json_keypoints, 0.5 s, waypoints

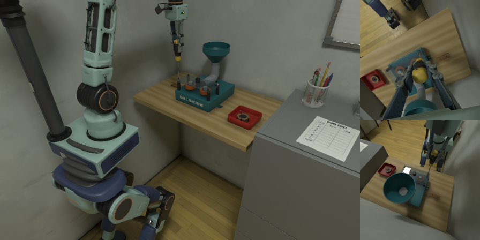R 499 -49 1087, 0 -1 -100, 38 92 -1, 32. Base. Camera -446 -622 1425, 70 43 -57, 50 -86 -2
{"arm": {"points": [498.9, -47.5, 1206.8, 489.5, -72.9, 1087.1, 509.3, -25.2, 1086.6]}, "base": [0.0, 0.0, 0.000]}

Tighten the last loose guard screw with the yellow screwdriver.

{"arm": {"points": [501.4, -46.8, 1200.8, 486.3, -64.1, 1081.1, 516.0, -33.6, 1080.5]}, "base": [-0.3, 0.0, 0.000]}
